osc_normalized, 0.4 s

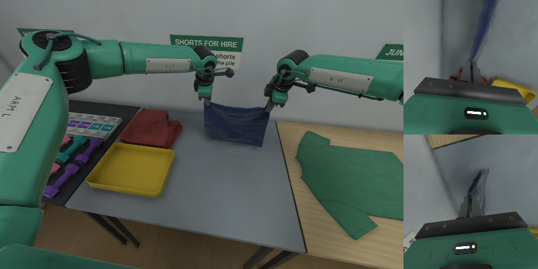R 753 -178 1057, 29 5 -96, -96 1 -29, 7. L 759 79 1058, 30 -5 -95, -95 -2 -30, 4. Base. Head 9 43. Camera 140 12 1451, 72 11 -69, 15 -99 0

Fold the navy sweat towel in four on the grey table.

[0.000, 0.000, 0.000, 0.000, 0.000, 0.000, 0.86, 0.000, 0.000, 0.000, 0.000, 0.000, 0.000, 0.97, 0.000, 0.000, 0.000, 0.000, 0.000]
